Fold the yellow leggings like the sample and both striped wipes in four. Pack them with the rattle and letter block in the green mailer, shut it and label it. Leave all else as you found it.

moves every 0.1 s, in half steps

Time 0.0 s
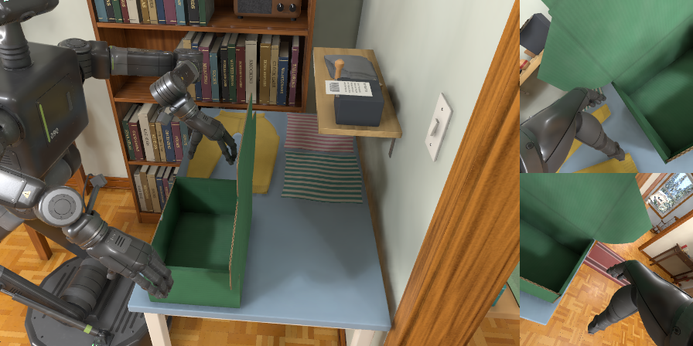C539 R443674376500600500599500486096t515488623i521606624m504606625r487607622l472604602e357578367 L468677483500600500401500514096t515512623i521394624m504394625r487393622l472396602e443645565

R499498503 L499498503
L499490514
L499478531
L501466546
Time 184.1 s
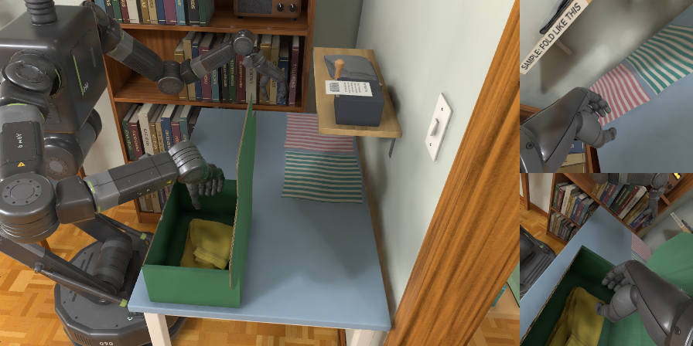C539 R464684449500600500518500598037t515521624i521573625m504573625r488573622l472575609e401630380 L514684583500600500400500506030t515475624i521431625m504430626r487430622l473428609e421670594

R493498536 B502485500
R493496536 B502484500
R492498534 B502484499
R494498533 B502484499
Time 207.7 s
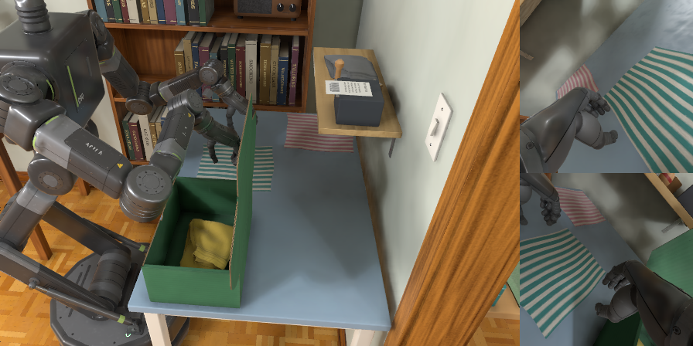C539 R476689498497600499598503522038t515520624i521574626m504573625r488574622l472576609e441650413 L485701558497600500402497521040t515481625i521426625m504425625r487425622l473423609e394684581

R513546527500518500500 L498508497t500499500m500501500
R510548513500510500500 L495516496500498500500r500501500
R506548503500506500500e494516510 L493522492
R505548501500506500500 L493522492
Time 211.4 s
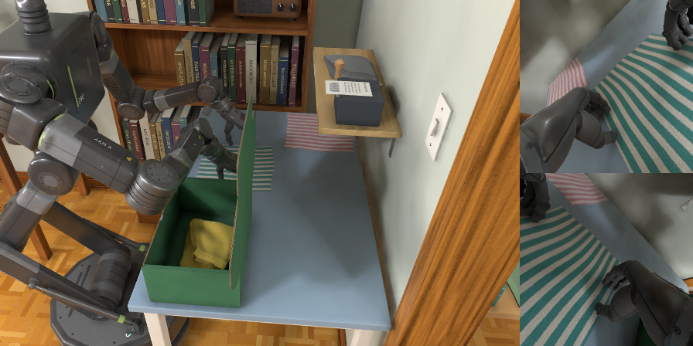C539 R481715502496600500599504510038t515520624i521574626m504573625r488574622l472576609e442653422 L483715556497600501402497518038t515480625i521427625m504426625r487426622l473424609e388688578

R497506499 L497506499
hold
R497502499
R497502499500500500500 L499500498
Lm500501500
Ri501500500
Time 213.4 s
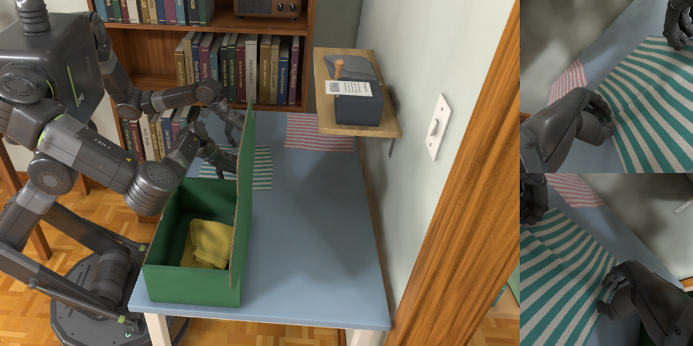C539 R480716502503600500599497510031t515525624i521570625m504572625r488568622l472570609e442654422 L483716556500600500402500518017t516465621i521435624m504431624r487433622l473431609e386688578

Rt500499501i500499501m500498500r500501500l500501500 Li500499500
Rt500502500i500499500m500499500r500496500l500495500 Lt500504502r500501500l500501500
Rt501510498i500494499m500497499r500494500 Lt500506501i500497501m500500501r500497500l500497500
Rt500499500i500499500m500499500r500500499l501500500 Lt499507501i500497501m500499501r500495500l500495500
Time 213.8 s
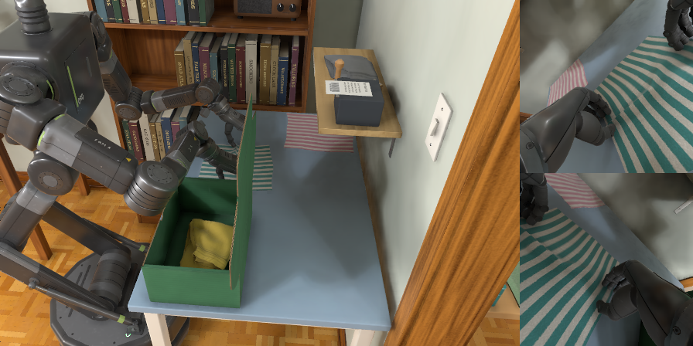C539 R481716502503600500599497510027t515527624i521569625m504570625r488567622l472569609e442654422 L483716556500600500402500518022t516469623i521433625m504432625r487435622l472433609e386688578

Rt500500501i500498500m500498500r500500499l501501500 Lt499504501i500500501m500501501r500498500l500498500
Rt500500501m500500501r500497500l500497500 Li500499500m500499500r500501500l500501500
R499502498t500507499i500495499m500498500 Lt500495500i500502500m500501500r500505500l500505500
Rt501514496i500492498m500496499r500496500l500495500 Lt501490498i500504499m500502499
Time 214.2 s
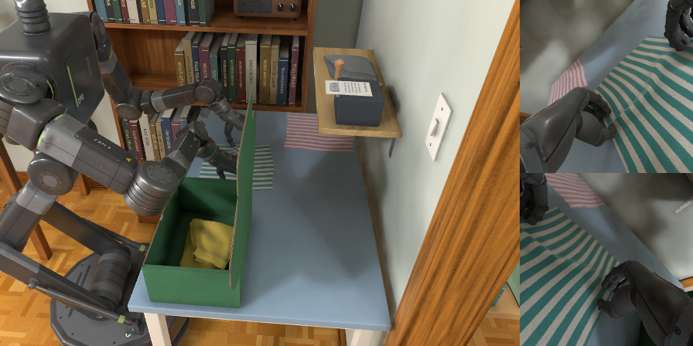C539 R481716502503600500599497510024t515529624i521567625m504569625r488566621l472568609e442654422 L483716556500600500402501518025t515472624i521432625m504432625r487433622l472431609e386688578

Rt500499501i500499501m500497500r500501500l500501500 Lt501488497i500506499m500503499r500503500l500503500
Rt500497501i500502501m500499500r500498500l500498500 Lt501487496i500507498m500504499r500502500l500502500
Rt500502500i500499500m500498500r500497500l500497500 Lm500504499r500502500l500502500
Rt500508498i500495498m500497499r500496500 Lt500496499r500502500l500502500
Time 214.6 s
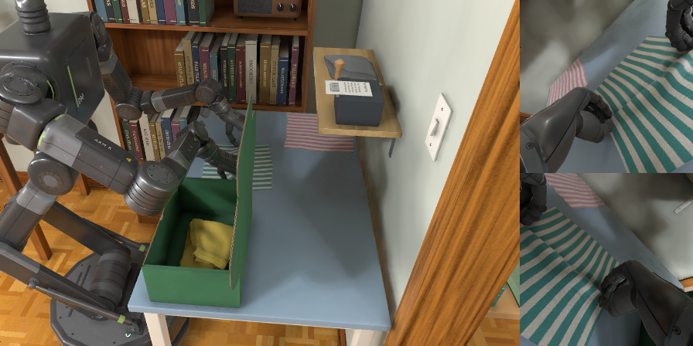C539 R481716502503600500599497510015t516535623i521564625m504565625r488562621l472564609e442654422 L483716556500600500402500518004t516457620i521440623m504436624r487438622l472436609e386688578

Lt500498500i500502500m500502500r500502500l500502500
Rt501509497i500495499m500496499r500498500l500498500 Lt500497499i500503500m500502500
Lt500496499m500502500r500502500l500502500
Rt501506498i500496499m500497500 Li500503500m500502500r500502500l500502500
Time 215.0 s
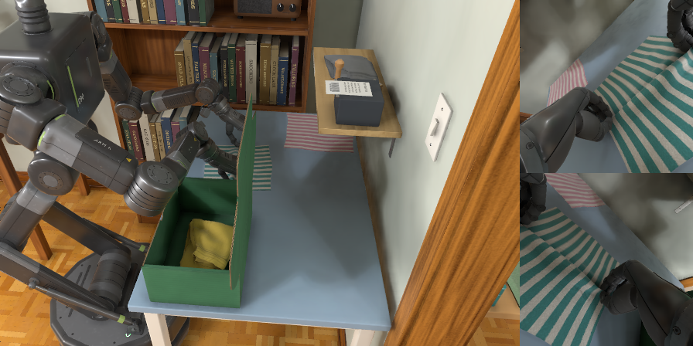C539 R481716502503600500599497510002t516543621i521559624m504561624r488559621l472561609e442654422 L483716556500600500402500518000t516454620i521443623m504439624r487440622l472438609e386688578

Rr500499500l500499500 Lt500497499i500503499m500502500r500502500l500502500
Rt500506498i499495499m500498500r500498500l500498500 Lt500497499i500504499m500503500r500502500l500502500
Lt501496499r500502500
Rm500497500
Ri500494498m500497499r500499500l500499500 Lt501496499i500504499m500501500r500502500l500502500
Rt501507497r500499500 Lt501496499m500501500
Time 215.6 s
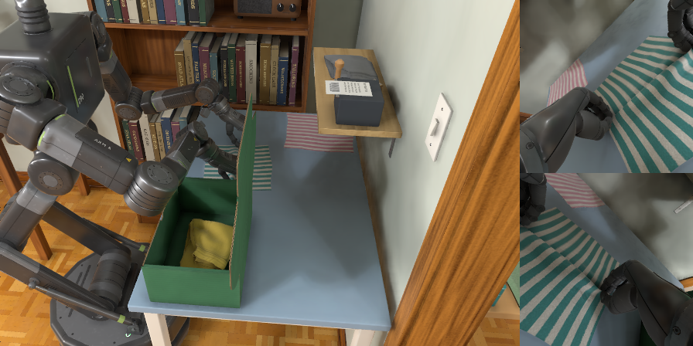C539 R481716502503600500599497510000t516544621i521558624m504559624r488557621l472559609e442654422 L483716556500600500402500518000t516453620i521443624m504443624r488444622l472442609e386688578

Lt501495499i499505499
Rt501507498r500499500 Lm500502500r500501500l501501500
Li499506498r500501500l500501500
Rl500499500 Lt501494498m500502500r500502500l500502500
Rt501507497i500493498m500498500r500499500 Li500507498
hold
Lt501493498m500501500r500501500l500501500
Rt500508497l500499500 Lt501493497m500502499r500501500
Li499508497l500501500
Rm500498499 L499498498t501493497r500501500l500501500
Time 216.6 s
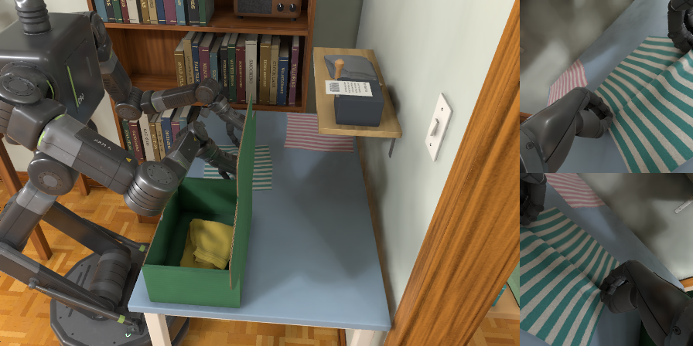C539 R481716502503600500599497510000t516544621i521558625m504558624r488555621l472557609e442654422 L483716556500600500402500518000t515452621i520444625m504446623r488447622l472446609e386688578

hold
Rr500499500
R499496498 L499494498
R499490498 L499488498
R499482498499500503500 L499482498499500498500
R499478498 L497480499
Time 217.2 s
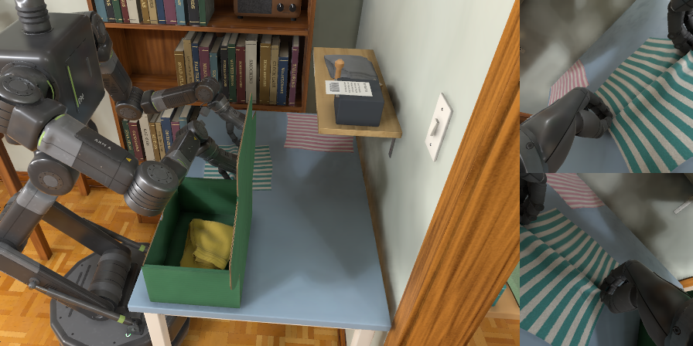C539 R481715502503600500599497510000t516544621i521558625m504558624r488554621l472557609e442653422 L483714556501600500402501518000t515452621i520444625m504446623r488448622l472446609e386688578

R499474498 L497474499501498497500t500507503i501500501m500499502r500502500l500503500
R499466498 L500464500t500504503i501503501m500502502r500505500l500505500
R500458500 L500456500i500504500r500501500l501502500
R499454498 L500454500t500501501i500505500l501499500e516496500
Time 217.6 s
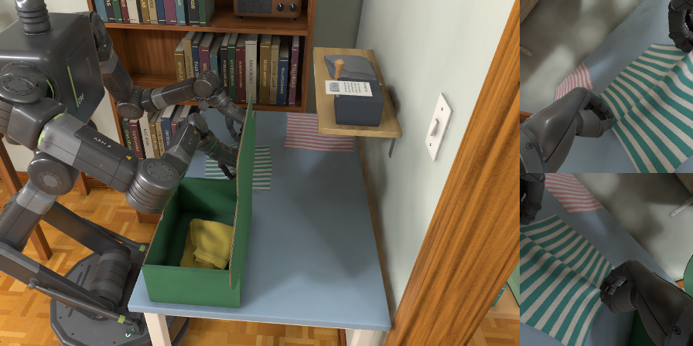C539 R481709502502600500599498510000t516544621i521558625m504558624r488554621l472557609e443651421 L483708556502600500402502517000t515457624i521445626m504447626r487451622l472449610e387687579

R499456498 L499456498t501494498i499505498m500502499
R499464498 L498464497t502487495i499508497m500504498
Lt502484494i499509496m500504498
Lt501494498i500504498m500501499
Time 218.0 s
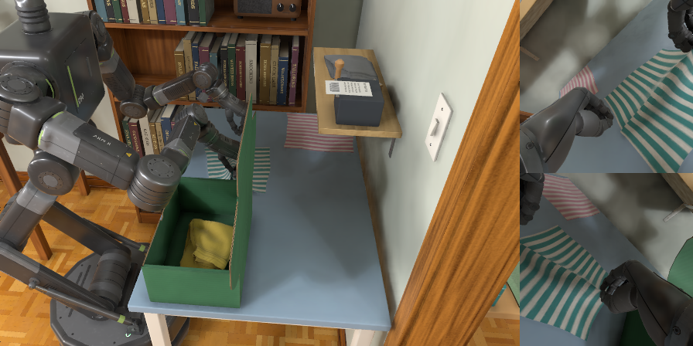C539 R481702502502600500599498510000t516544621i521558625m504558624r488554621l472557609e444648421 L483702556502600500402502517000t514455623i521447626m504449625r487449622l473447610e390687579

R497498499 Lt501498500i500503499m501500500
hold
R499498498 Lt501498499i500503499m500501500
L498500497t500504500i500498500m499496501r500494501l499494501
L498502497500502500500t500518501i500484501m499483501r499481501l498487502
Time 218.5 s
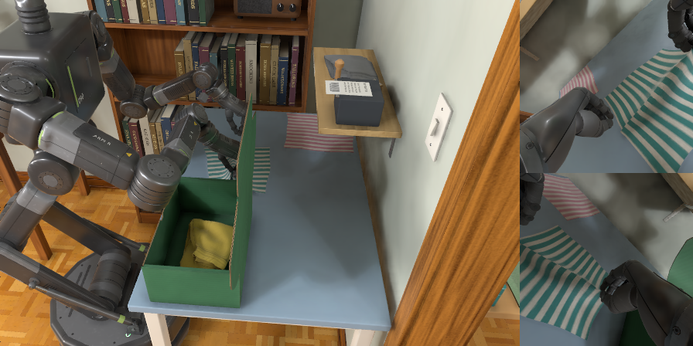C539 R481702502502600500599498510000t516544621i521558625m504558624r488554621l472557609e444648421 L483702556502600500402502517000t515458624i521445626m504445626r487446622l472444610e390687579

L499504494t500529501i501477501m500473501r500471500l498474500
L500504496501502502500t500527500i500478499m500480499r501479499l500479500
L499506494501502502500i500486499m500486499r501489499l501487499
L500506496501502502500i499493499m500494499r500495499l502492498
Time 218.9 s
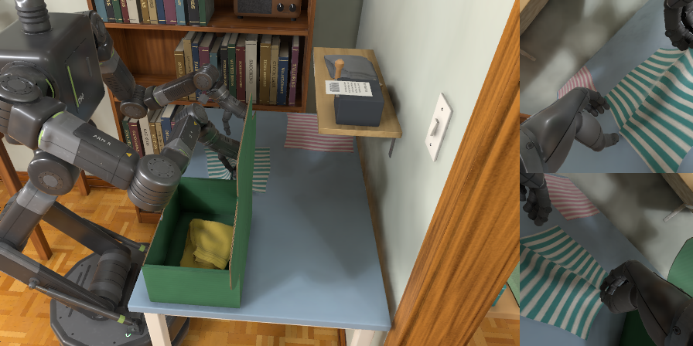C539 R481702502502600500599498510000t516544621i521558625m504558624r488554621l472557609e444648420 L483703555501600500402501519050t515486625i521421626m504422625r488421622l471421611e390687579

L499508494
L498508492500502500500
L497510490r500499500
L497510490
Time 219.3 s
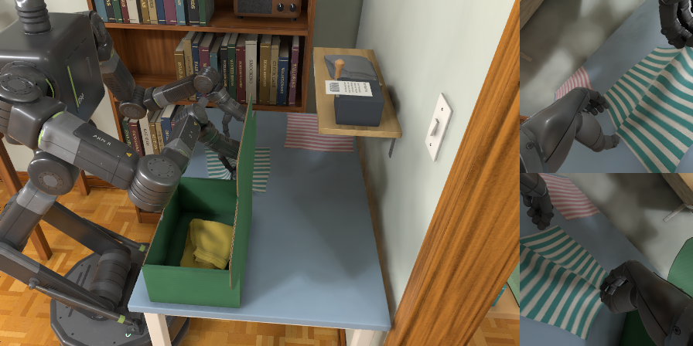C539 R481702502502600500599498510000t516544621i521558625m504558624r488554621l472557609e444648420 L483705554501600500402501520055t515488624i521418625m504418625r487418621l472416609e390687578

L497510490
L497510490500502500500
L497510490
L497510490
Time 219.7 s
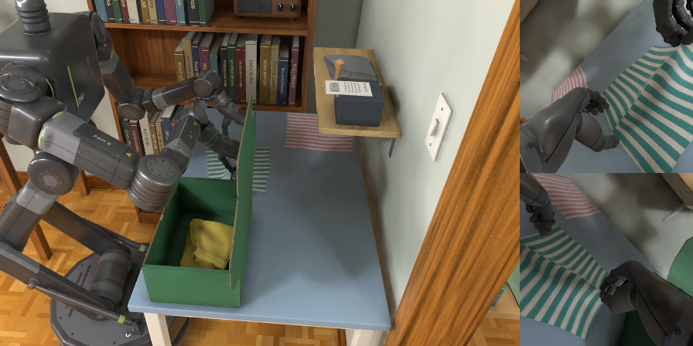C539 R481702502502600500599498510000t516544621i521558625m504558624r488554621l472557609e444648420 L482708552501600500402501521055t515489624i521418625m504418625r488418621l472416609e389688577

L497510490
L498510492
L499512494
L498514497
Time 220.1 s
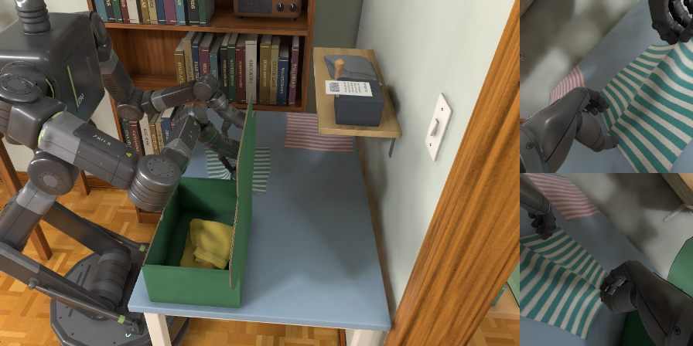C539 R481702502502600500599498510000t516544621i521558625m504558624r488554621l472557609e444648420 L482711551500600500402500521055t515489624i521418625m504418625r488418621l472416609e388688576

L499514498
L499514498
L499512498
L499512498
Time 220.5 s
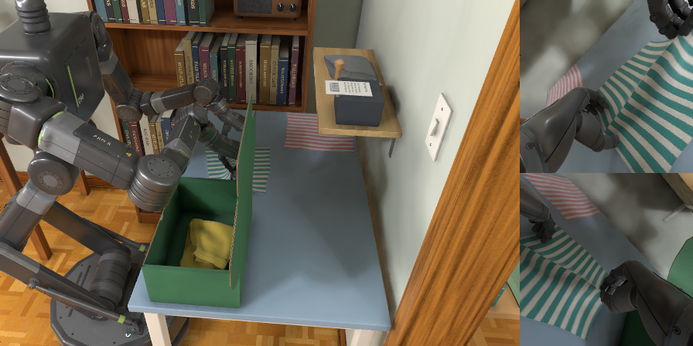C539 R481702502502600500599498510000t516544621i521558625m504558624r488554621l472557609e444648420 L482714551500600500402500521055t515489624i521418625m504418625r488418621l472416609e387689576

L500510500
L499508498
L497506499
L497506499
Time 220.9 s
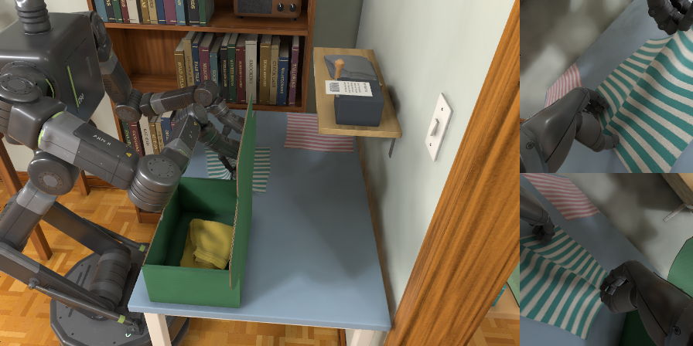C539 R481702502502600500599498510000t516544621i521558625m504558624r488554621l472557609e444648420 L482716551501600500402501521055t515489624i521418625m504418625r488418621l472416609e386689576

hold
hold
Lt500497500i500503500m500502500r500502500l500502500
Lt501494500m500501500r500506500l500506500
Lt501487499i500506500m500503500
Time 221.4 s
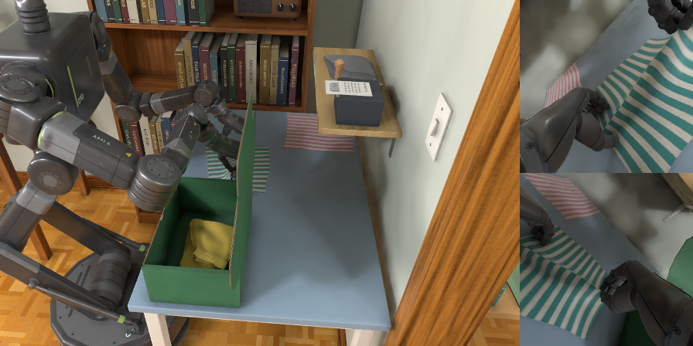C539 R481702502502600500599498510000t516544621i521558625m504557624r488554621l472557609e444648420 L482716551501600500402501521051t515486624i521420625m504419625r488422621l472420609e386689576

Lt501481497i500509499m500505499r500504500l500504500
Lt501483497i500509499m500506499r500504500l500503500
Li500508499m500506500r500506500l500505500
Lt499510502i500498501m500502501r500501500l500501500
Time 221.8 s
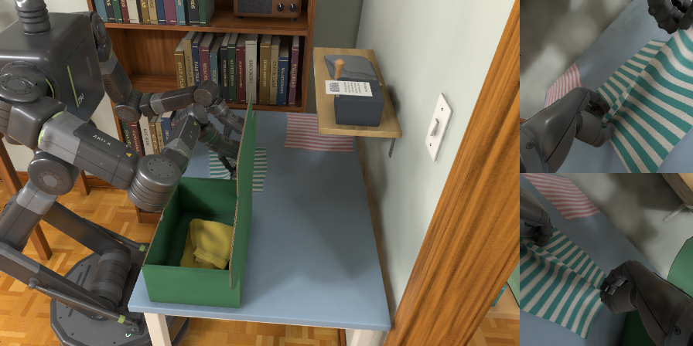C539 R481702502502600500599498510000t516544621i521558625m504557624r488554621l472557609e444648420 L482716551501600500402501521026t516468622i521429625m504426624r488427621l472424609e386689576

Ll500499500
L499500498500502500500t499508502i500498501m500501501r500500501l500501500
Ri499492498 Lt500498500i500501500m501500500r500506500l500506500
L500502500500500500500t501492499i500504499m500501500
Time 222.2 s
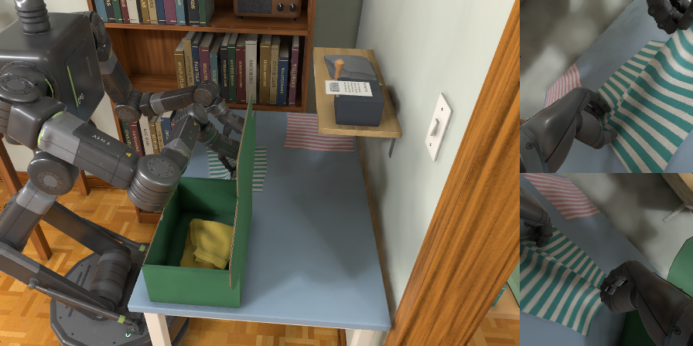C539 R481702502502600500599498510000t516544621i521558625m504557624r488554621l472557609e444648420 L482716551501600500402501522034t515477624i521428625m504427625r488430622l472428609e386689576

Rt501508497 Lt501488498i500506499m500502499
Rm501498500l501499500 Lt501489498i500506499m500503499
Rt501509497 Lt501489497i500507499m500504499r500501500l500501500
Ri500492497r500499500 Lt501491498i500507499m500504500r500502500l500503500
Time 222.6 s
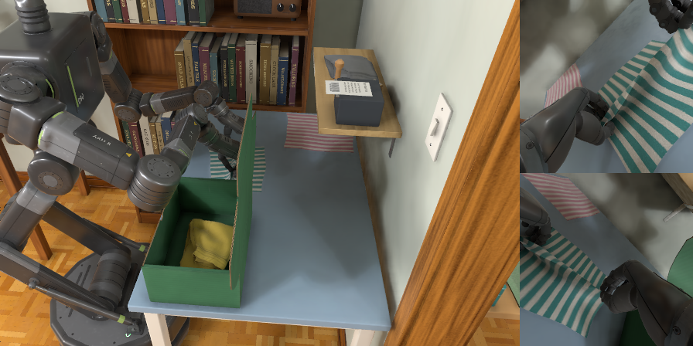C539 R481702502502600500599498510000t515545622i521558625m504557624r488554621l473556609e444648420 L482716551501600500402501521015t516463621i521436624m504431624r488433621l472430609e386689576

Rm500497499l500499500 Lt500493498m500504500r500503500
Lt500495499i500504499m500503500r500504500l500503500
Ri499491497 Lt500496499i500504499m500503500l500503500
Rt501509496 Lr500503500l500503500
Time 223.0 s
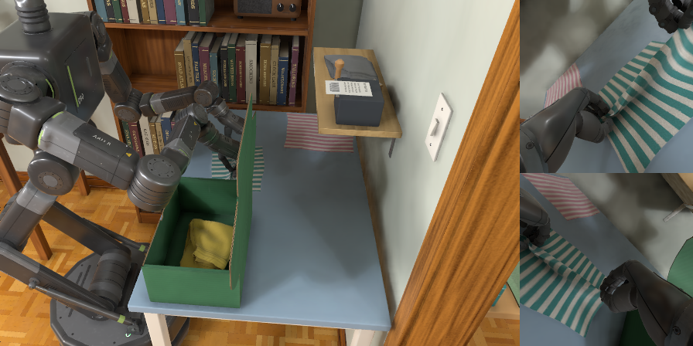C539 R481702502502600500599498510000t516545622i521558625m504557624r488553621l473555609e444648420 L482716551501600500402501521004t517457620i521441623m504435624r488437621l472435609e386689576

L499498498t500497500i500503500m500502500l500503500
Rm500497499r500499500 Li500503500m500502500r500502500
Lt500497499i500504499m500502500r500502500l500502500
Lt500496499i500505499m500502500r500503500l500502500
Lm500502500l500502500
Lt500495499
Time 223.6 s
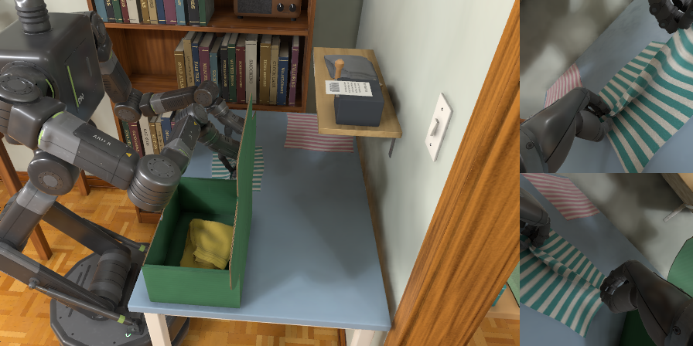C539 R481702502502600500599498510000t515545622i521558625m504557625r488552621l473555609e444648420 L482716551501600500402501521001t516456621i521442624m504439624r488441621l472439609e386689576

Li500505498m500502500r500502500l500502500
Lt500494498i500506498m500502500
Ll501502500
Lm500502500r500501500
Lt500494498
hold
Li499507498r500501500l500501500
Lt500493497
Lm500502499
Li500508498
hold
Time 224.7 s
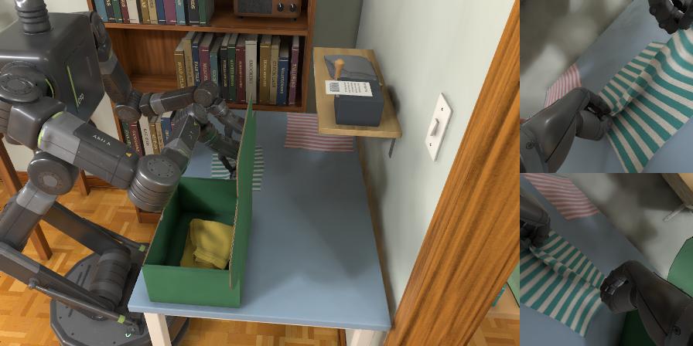C539 R481702502502600500599498510000t515545622i521558625m504557625r488552621l473555609e444648420 L482716551501600500402501521000t516456621i521442625m504441624r488444621l473442609e386689576

hold
Lr500501500l500501500
L497498499m500502500
L497492499
L498486501
L501480502t501492497i499508497m500502499
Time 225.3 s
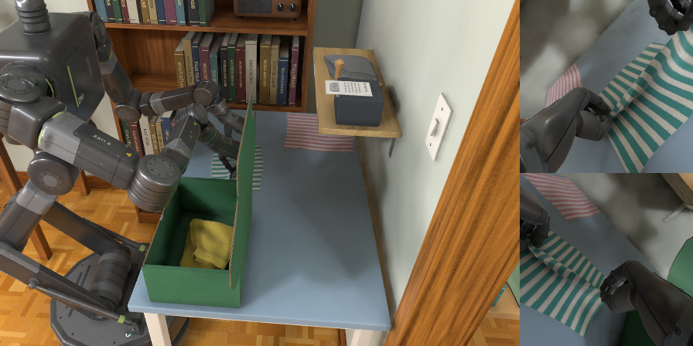C539 R481702502502600500599498510000t515545622i521558625m504557625r488552621l473555609e444648420 L482715551501600500402501521000t516456621i522442625m504441624r488445621l473443609e386689576

L501478502
L501478502
L498480501
L498478501
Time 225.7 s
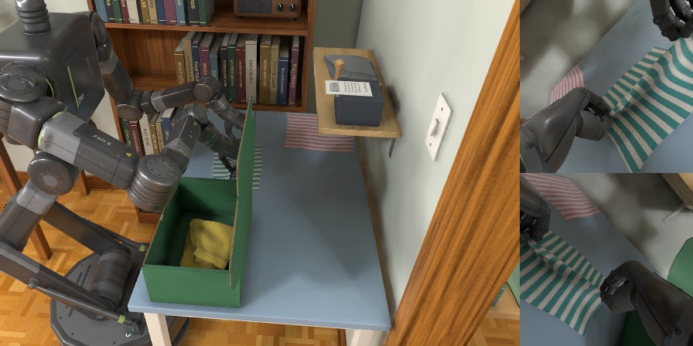C539 R481702502502600500599498510000t515545622i521558625m504557625r488552621l473555609e444648420 L482711552501600500402501521000t516456621i521442625m504442624r488445621l473443609e387688577

L500474500
L500472500
L498474501500498500500
L498474501
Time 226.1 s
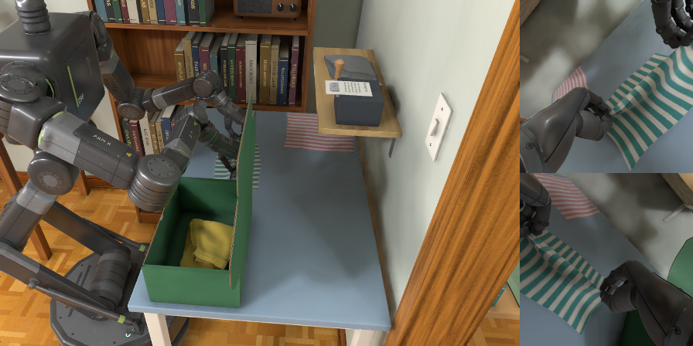C539 R481702502502600500599498510000t515545622i521558625m504557625r488552621l473555609e444648420 L482707552501600500402501521000t516456621i521442625m504442624r488445621l473443609e389688578

L498474501
L500474500
L500478500
L499486498500498500500
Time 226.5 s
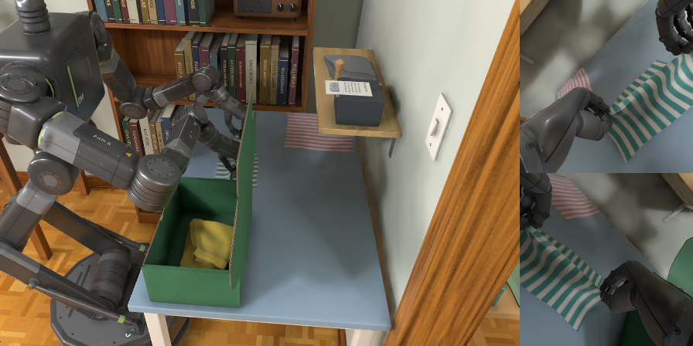C539 R481702502502600500599498510000t515545622i521558625m504557625r488552621l473555609e444648420 L482702552501600500402501520000t516456621i521442625m504442624r488445621l473443609e391687578

hold
hold
hold
hold
R497488499 L499490498
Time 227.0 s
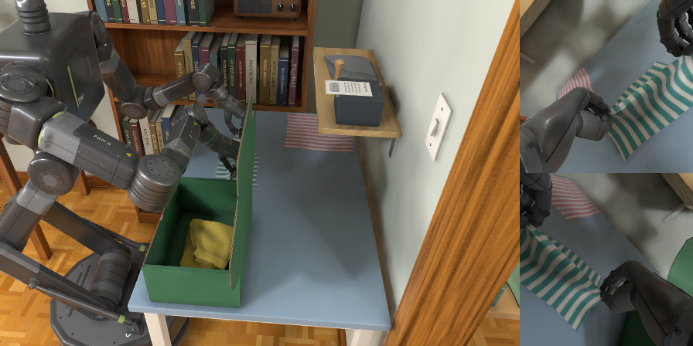C539 R481702502502600500599498510000t515545622i521558625m504557625r488552621l473555609e444648420 L482702552501600500402501519000t516456621i521442625m504442624r488445621l473443609e391687578

R497476499 L500482500
R499468498 L500474500
R499470498 L498476501
R499470498 L497476499
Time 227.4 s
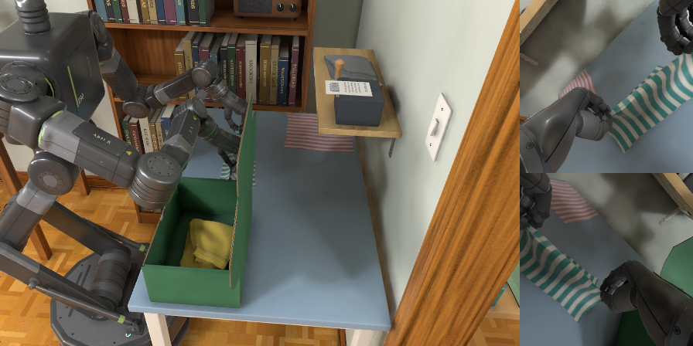C539 R481697502502600500599498510000t515545622i521558625m504557625r488552621l473555609e445647420 L482698552501600500402501520000t516456621i521442625m504442624r488445621l473443609e393686578

R499470498 L497476499
R499470498 L499474498
R500470500 L500476500
R500474504 L502478503
